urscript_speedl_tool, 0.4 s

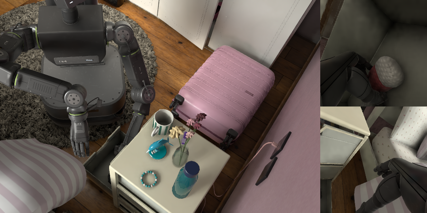R -178 1054 487, 0 100 0, 16 0 -99, 81, tips 13 -10 103, 18 89 104, 3 90 105, -11 90 102, -24 88 86. L -74 1526 502, 22 97 -13, 71 -7 70, 33, tips 13 -7 105, 13 -68 105, 5 -37 62, -8 -33 56, -18 -33 50. Camera 1581, 8 84 53, 100 -10 0

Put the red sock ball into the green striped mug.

speedl(in_tool([0.000, 0.000, 0.000, 0.00, 0.00, 0.00]), a=5) # right
rq_move(0) # right
set_thumb([0.000, 0.000, 0.000]) # right
set_index([0.000, 0.000, 0.000]) # right
set_middle([0.000, 0.000, 0.000]) # right
set_ring([0.000, 0.000, 0.000]) # right
set_little([0.000, 0.000, 0.000]) # right
speedl(in_tool([0.000, 0.000, 0.000, 0.00, 0.00, 0.00]), a=5) # left
rq_move(215) # left
set_thumb([0.001, -0.022, -0.001]) # left
set_index([0.001, 0.024, -0.002]) # left
set_middle([0.000, 0.000, -0.003]) # left
set_ring([0.000, 0.000, -0.003]) # left
set_little([0.001, 0.000, -0.003]) # left
